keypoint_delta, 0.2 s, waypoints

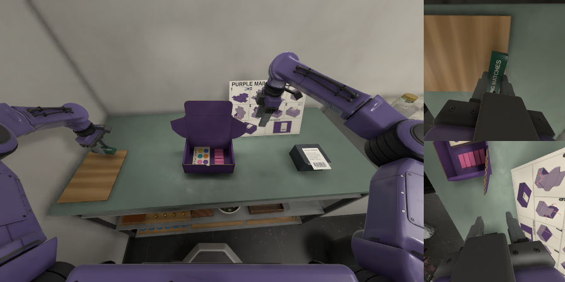R 209 391 467, -7 100 0, 0 0 100, 51. L -524 545 422, 0 100 0, 12 0 99, 29. Base. Head 0 49. Camera 1456, 0 75 66, 100 0 0

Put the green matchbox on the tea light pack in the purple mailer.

R502500499499500500499499500 L556460495502500495498500506 B500500500
